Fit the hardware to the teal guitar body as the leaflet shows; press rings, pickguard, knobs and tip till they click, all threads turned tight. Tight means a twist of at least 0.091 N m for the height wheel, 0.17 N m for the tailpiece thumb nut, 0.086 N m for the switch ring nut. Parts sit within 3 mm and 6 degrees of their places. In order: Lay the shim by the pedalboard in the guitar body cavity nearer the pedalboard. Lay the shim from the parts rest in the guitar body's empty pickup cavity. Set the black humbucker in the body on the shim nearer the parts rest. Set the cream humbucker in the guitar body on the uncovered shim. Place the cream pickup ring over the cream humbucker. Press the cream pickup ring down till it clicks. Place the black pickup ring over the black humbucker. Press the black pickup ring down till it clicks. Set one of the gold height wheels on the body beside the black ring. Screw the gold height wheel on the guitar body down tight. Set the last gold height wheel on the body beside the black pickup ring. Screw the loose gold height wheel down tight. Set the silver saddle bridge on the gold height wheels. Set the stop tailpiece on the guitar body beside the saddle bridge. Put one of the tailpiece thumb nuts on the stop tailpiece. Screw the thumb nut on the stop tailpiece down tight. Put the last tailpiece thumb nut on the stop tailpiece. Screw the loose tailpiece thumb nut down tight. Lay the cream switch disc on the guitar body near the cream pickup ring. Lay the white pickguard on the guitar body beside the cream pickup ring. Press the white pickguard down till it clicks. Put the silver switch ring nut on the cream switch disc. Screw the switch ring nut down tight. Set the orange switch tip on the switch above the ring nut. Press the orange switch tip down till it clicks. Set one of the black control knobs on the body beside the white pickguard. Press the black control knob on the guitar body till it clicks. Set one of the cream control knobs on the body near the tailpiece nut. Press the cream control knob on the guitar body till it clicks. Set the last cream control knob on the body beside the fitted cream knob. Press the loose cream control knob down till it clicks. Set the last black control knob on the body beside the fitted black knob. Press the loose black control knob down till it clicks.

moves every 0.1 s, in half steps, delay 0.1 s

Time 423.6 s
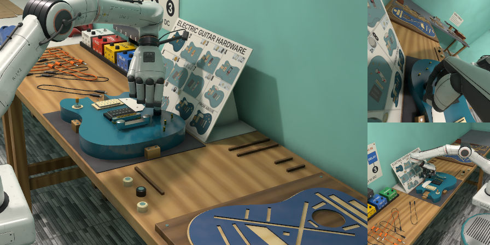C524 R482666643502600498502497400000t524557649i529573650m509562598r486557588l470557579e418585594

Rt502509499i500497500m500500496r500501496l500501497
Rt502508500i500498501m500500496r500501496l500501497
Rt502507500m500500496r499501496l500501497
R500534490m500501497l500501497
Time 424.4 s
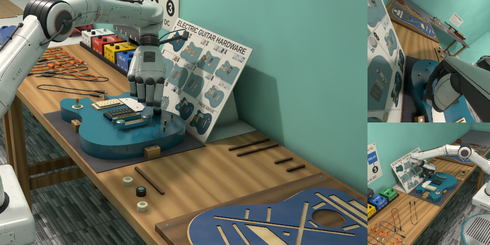C524 R482665643501600497502497400000t524557651i527573652m509563590r486560580l469559573e418585593

R503472482502508502500t501500500i499503501m500500503r500500502l501499502
R506476468500518500500t500489503i498512502m500498510r500499505l501497508
R511488435500532500500t500482503i497518503m500499508r500499508l501498506
R513490403500544502500i498515502m500499511r500498506l501498508
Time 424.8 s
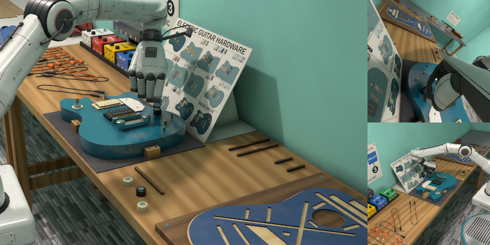C524 R483661638501600497493497400000t524552654i526583655m509562596r486559584l470557578e420582589

R512490384500550502500t500491501r500499503l500499506
R505494377498552502500t500497500m500500506r500500503l501499503
R503498370498556502500r500500503l500500502
R499498370498558502500r500500503
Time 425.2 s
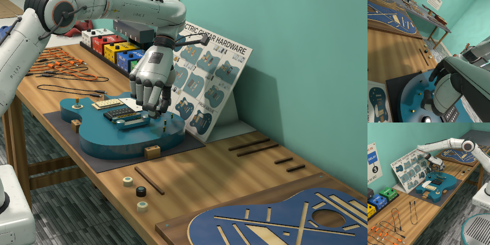C524 R485659614499600497457497410017t524539655i524594656m509562605r486558590l470555584e423573576

R497498369498560502500r500500503
R492500371497560504500r500499502
R492502375499558504500
R492502375498560502500
